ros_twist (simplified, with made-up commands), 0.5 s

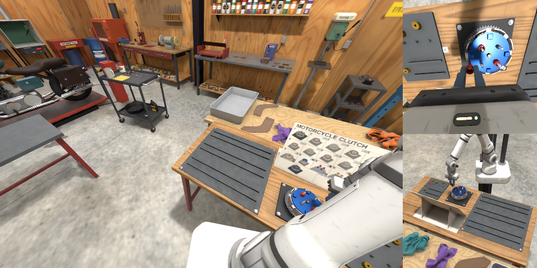R 324 -346 990, -1 0 -100, 38 92 -1, 18. Base. Camera 6 164 1584, 73 12 -68, 17 -99 0

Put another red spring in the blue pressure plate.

twist: {linear: {x: 0.038, y: 0.047, z: -0.003}, angular: {x: 0.00, y: 0.00, z: 0.00}}
gripper: {position: 0.000}
cmd_vel: {linear: {x: 0.000, y: 0.000}, angular: {z: 0.000}}
